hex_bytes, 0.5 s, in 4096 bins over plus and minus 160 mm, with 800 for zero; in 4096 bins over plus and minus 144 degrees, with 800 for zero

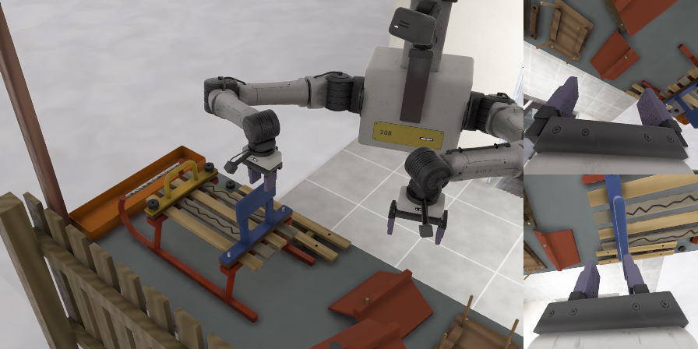R -15 908 1134, 0 100 0, -76 0 65, 40. L 330 862 889, 0 100 0, -95 0 32, 94. Base. Camera 1298, -1 62 79, 100 2 0

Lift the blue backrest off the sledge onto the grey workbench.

7EF92FA0E7FB8057FA923800800800800800800000800800800
